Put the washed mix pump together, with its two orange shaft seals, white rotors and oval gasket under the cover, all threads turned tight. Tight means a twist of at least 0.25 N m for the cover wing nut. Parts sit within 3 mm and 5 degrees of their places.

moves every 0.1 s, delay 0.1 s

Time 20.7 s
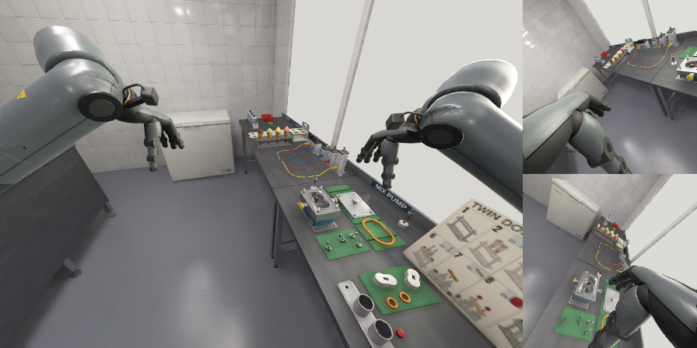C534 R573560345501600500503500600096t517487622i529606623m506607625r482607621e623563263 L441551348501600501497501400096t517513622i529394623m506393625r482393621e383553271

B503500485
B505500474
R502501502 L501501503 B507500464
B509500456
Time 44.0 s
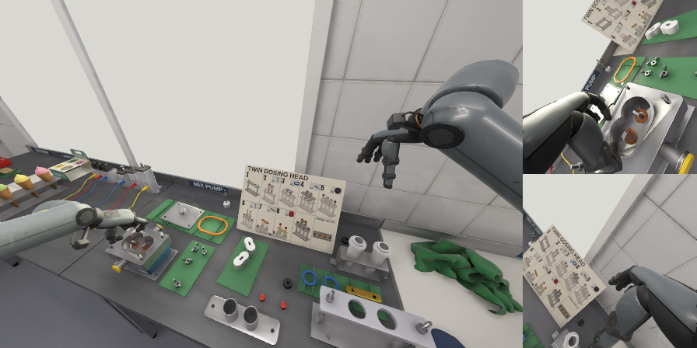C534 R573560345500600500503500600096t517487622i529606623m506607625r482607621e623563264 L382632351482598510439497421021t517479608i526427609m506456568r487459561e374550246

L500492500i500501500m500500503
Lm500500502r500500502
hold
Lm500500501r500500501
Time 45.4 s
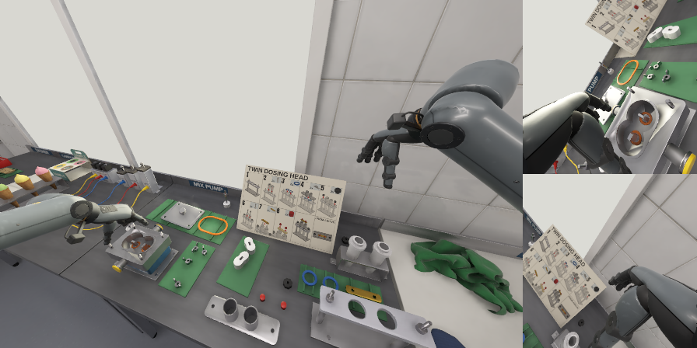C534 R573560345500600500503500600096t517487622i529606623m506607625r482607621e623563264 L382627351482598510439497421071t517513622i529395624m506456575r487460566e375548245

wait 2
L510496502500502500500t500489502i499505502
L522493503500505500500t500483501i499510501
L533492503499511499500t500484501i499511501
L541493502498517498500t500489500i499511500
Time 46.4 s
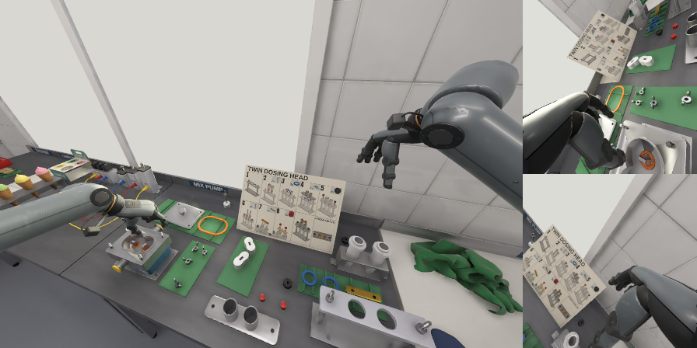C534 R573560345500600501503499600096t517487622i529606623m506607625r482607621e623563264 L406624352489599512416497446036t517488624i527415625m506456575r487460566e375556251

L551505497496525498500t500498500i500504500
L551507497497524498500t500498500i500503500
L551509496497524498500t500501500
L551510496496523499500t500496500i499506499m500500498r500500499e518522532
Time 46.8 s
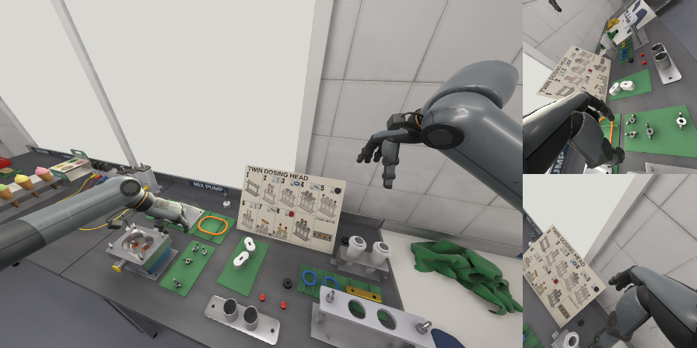C534 R573560345501600501503499600096t517487622i529606623m506607625r482607621e623563264 L428626351496599510402498482031t517486624i526422625m506456575r487460566e378569261

L550511495496522500500t500499500i500502500m500500501r500500501e521520532
L551513495497522500500i500499500m500500501e524519532
L550514494497521499500m500500501r500500501
L550515493497521500500
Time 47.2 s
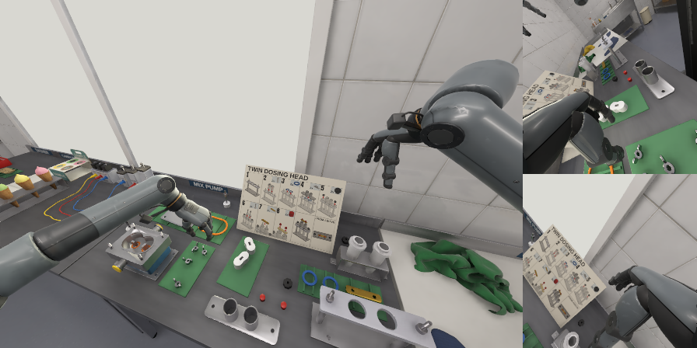C534 R573560345501600500503499600096t517487622i529606623m506607625r482607621e623563264 L453632349500600505402499520028t517484624i526424625m506456575r487460567e390580278

L549517494497520500500
L548519494498519500500
L543521494499514500500
L537523494499509500500
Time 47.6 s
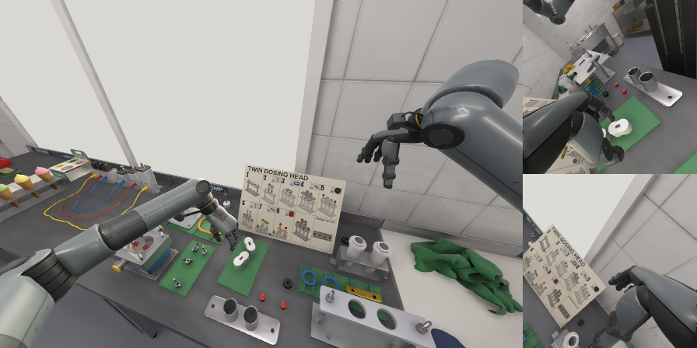C534 R573560345501600500503499600096t517487622i529606623m506607625r482607621e623563264 L472639346500600501411500545029t517485624i526423625m506456575r487460567e401585288

L524522495499505500500
L511518498
L502510500
L500504499
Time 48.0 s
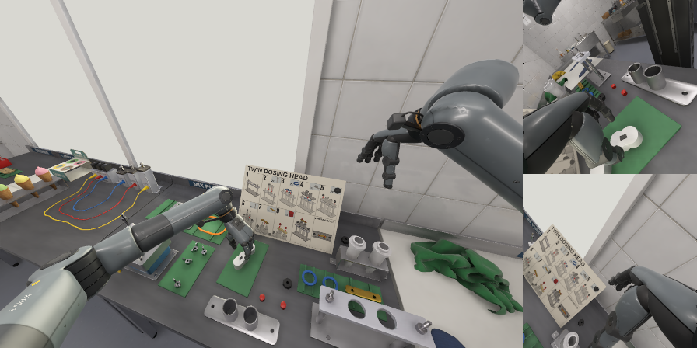C534 R573560345500600500503499600096t517487622i529606623m506607625r482607621e623563264 L483648345500600500415500553029t517485624i526423625m506456575r487460567e410590292

hold
hold
L501508499
L501517498e501503498
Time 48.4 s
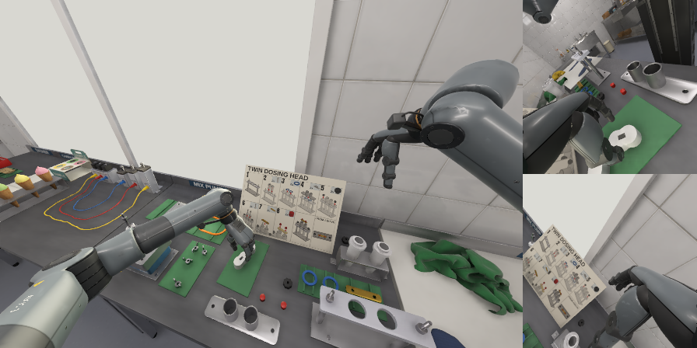C534 R573560345500600501503499600096t517487622i529606623m506607625r482607621e623563264 L483649345500600500415500553029t517485624i526423625m506456575r487460567e410591292

L500520498
L499516500
L500509499
hold
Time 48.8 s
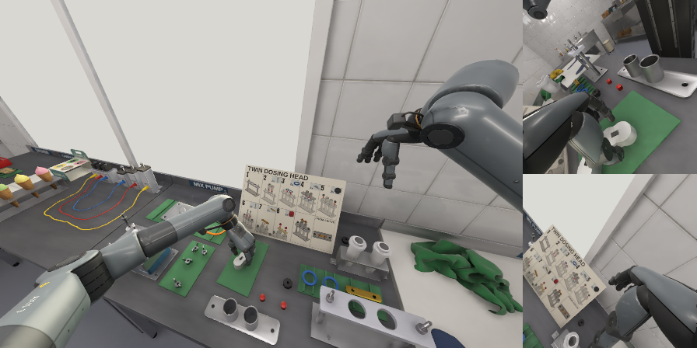C534 R573560345500600500503500600096t517487622i529606623m506607625r482607621e623563264 L483657344500600500415500553029t517485624i526423625m506456575r487460567e411593291

hold
hold
Lt500497500i500503500
Lt500495500i500505500
Lt500495500i500506500
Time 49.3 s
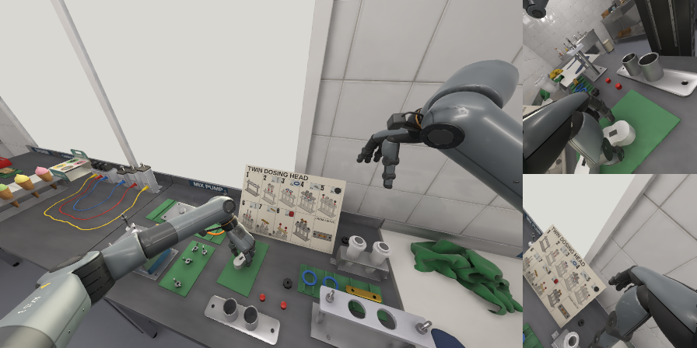C534 R573560345500600500503500600096t517487622i529606623m506607625r482607621e623563264 L483657344500600500415500553028t517484624i526423625m506456575r487460567e411593291

Lt500495500i500506500
L500500500t500496500i500506500
Lt500496500i500506500
Lt500496500i500506500
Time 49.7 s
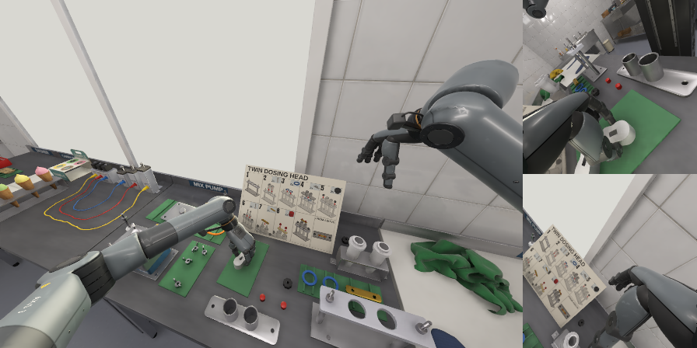C534 R573560345500600500503500600096t517487622i529606623m506607625r482607621e623563264 L483657344500600500415500553018t517478624i525431625m506456575r487460567e411593291

Lt500500499i500501500
Lt500495499i499505498m500500499r500500499
Lt501490498i499510497m500500497r500500497
L500498500t501486497i499513496
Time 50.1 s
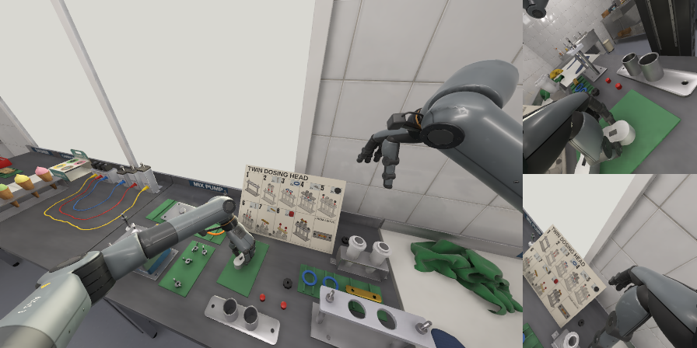C534 R573560345500600500503500600096t517487622i529606623m506607625r482607621e623563264 L483657344500600500415500553016t517477623i525434625m506456575r487460567e411593291

L498491500m500500497r500500497
L494482500501499500500t502486497i499513496m500500497r500500497
L484477500501498501500m500500497r500500497
L472475499500497501500t503487497m500500497r500500497
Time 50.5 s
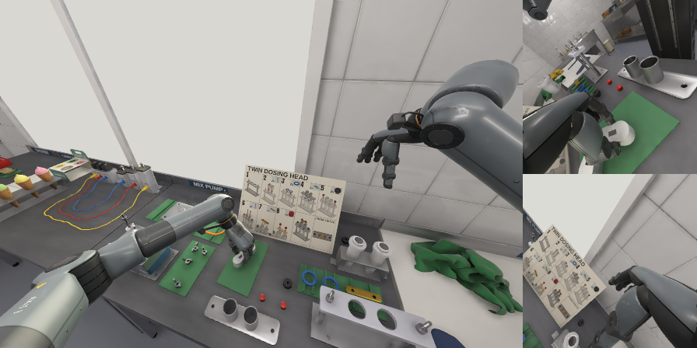C534 R573560345500600500503500600096t517487622i529606623m506607625r482607621e623563264 L482653344500600501415500553014t515476623i525435625m506456571r487460563e409592291

L463472499500495500500
L458472499499494499500m500500497r500500497
L456473499499493500500
L455473499500493500500t504487497m500500497r500499498e472478481
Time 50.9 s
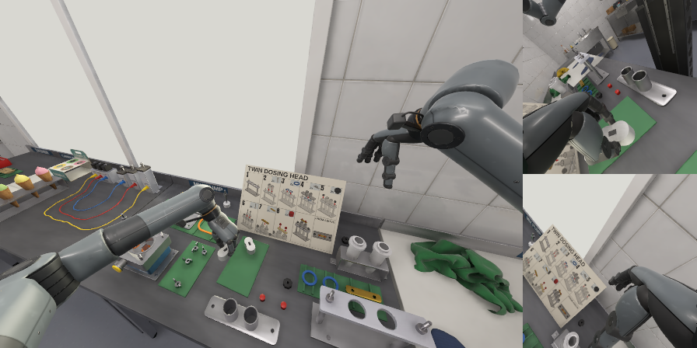C534 R573560345500600500503500600096t517487622i529606623m506607625r482607621e623563264 L468642344500600501412500547014t515476623i525435625m506456568r487460560e398586285

L455473499500493500500
L455474499499493500500
L454477500499492501500m500499498r500499499
L453479501500492501500
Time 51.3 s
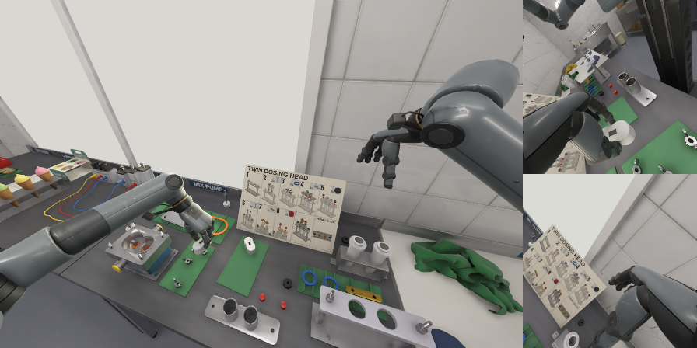C534 R573560345500600500503500600096t517487622i529606623m506607625r482607621e623563264 L448630343500600501407500537014t516476623i525435625m506456565r487459558e387577276

L451481502500493500500
L451484502499493500500
L450488503499493500500e491483487
L449492504500493500500
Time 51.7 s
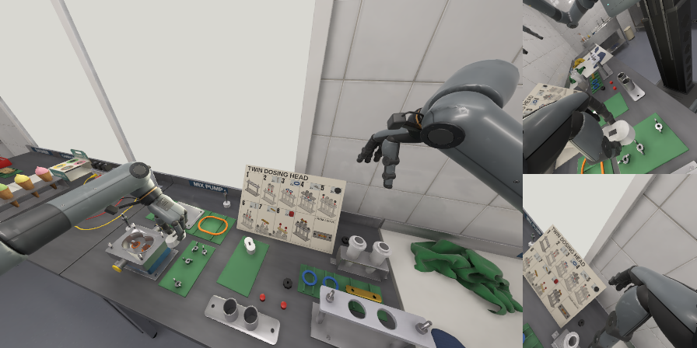C534 R573560345500600500503499600096t517487622i529606623m506607625r482607621e623563264 L425621344500600500403500525014t517476623i525435625m506455563r487458557e380568267

L449498505500493501500
L450506505499493501500
L458514506500494500500
L466520506500496500500
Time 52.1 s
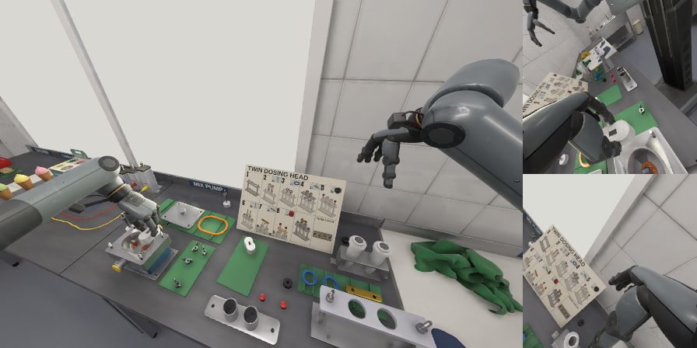C534 R573560345500600501503499600096t517487622i529606623m506607625r482607621e623563264 L405621346500600500401500515014t517476623i525435625m506455563r487458557e379566266

L479522504500498501500
L491519502500499501500
L497511500
hold
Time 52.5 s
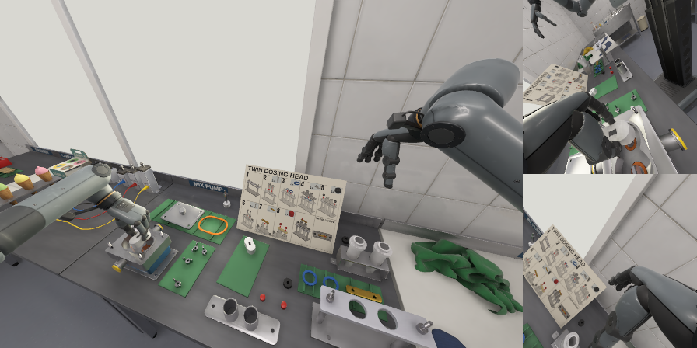C534 R573560345501600500503500600096t517487622i529606623m506607625r482607621e623563264 L395629347500600500401500511014t517476623i525435625m506455563r487458557e381570267

hold
hold
hold
L501502500500499500500
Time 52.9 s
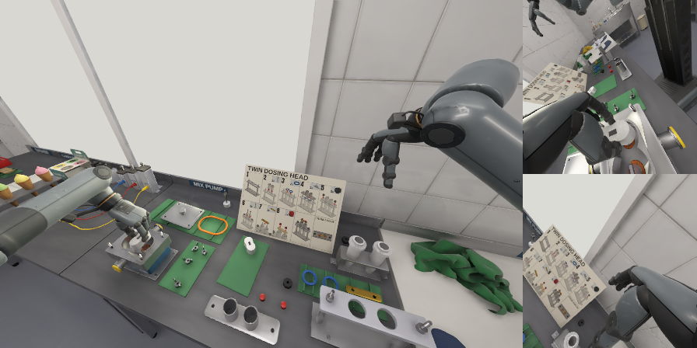C534 R573560345500600500503500600096t517487622i529606623m506607625r482607621e623563264 L395630347500600500401499511014t517476623i525435625m506455563r487458557e381571268

L501504499
L501506499499499499500
L501506499499499499500
L500505499
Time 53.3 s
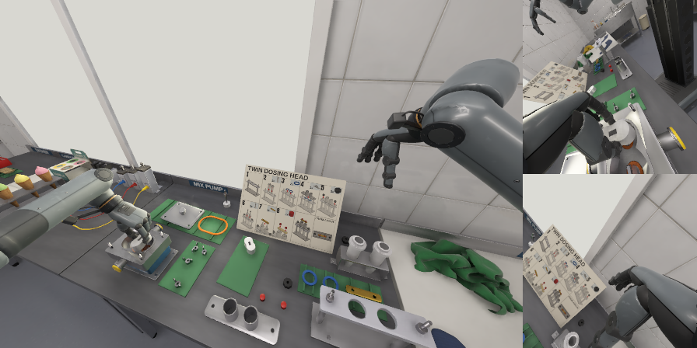C534 R573560345500600501503499600096t517487622i529606623m506607625r482607621e623563264 L395632347500600499400500510014t517476623i525435625m506455563r487458557e381571267

L500505499
L500505500
L500505500
L500505500
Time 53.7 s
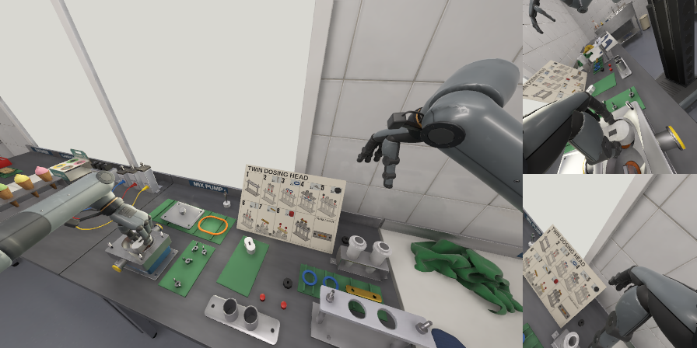C534 R573560345500600500503500600096t517487622i529606623m506607625r482607621e623563264 L395635347500600499400501509014t517476623i525435625m506455563r487458557e381572268

L500506500
L500506500
L500505500
L500505500
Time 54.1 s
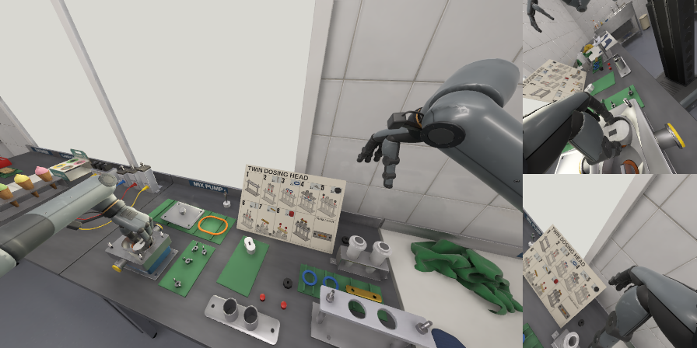C534 R573560345500600500503500600096t517487622i529606623m506607625r482607621e623563264 L395638347500600499400501509014t517476623i525435625m506455563r487458557e382574268

L500505500
L501505500
hold
hold
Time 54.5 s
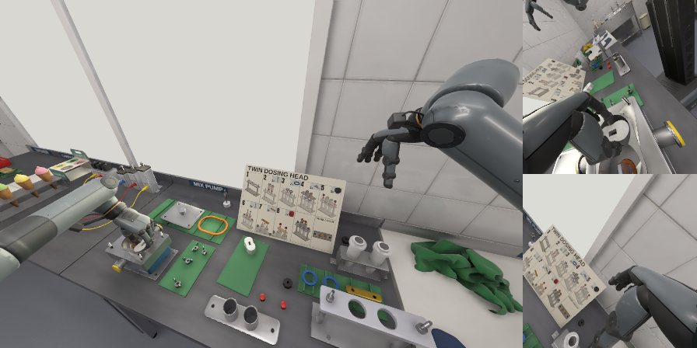C534 R573560345500600500503500600096t517487622i529606623m506607625r482607621e623563264 L395639347500600499400500509014t517476623i525435625m506455563r487458557e382575268

L500500500
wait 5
Lt501493499i499507498
Lt500499500i500501500
Lt500501500i500499500
Lt500501500i500498500
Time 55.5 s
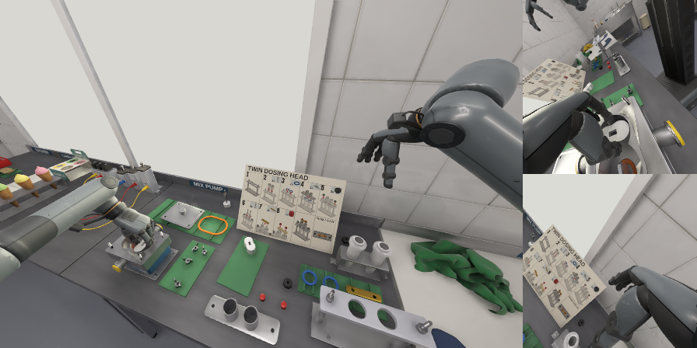C534 R573560345500600500503500600096t517487622i529606623m506607625r482607621e623563264 L395639347501600499400501509015t516477623i525435625m506455563r487458557e382575268

Lt500502500i500498500
Lt500502500i500497500
Lt500503500i500496500
Lt500501500i500495500
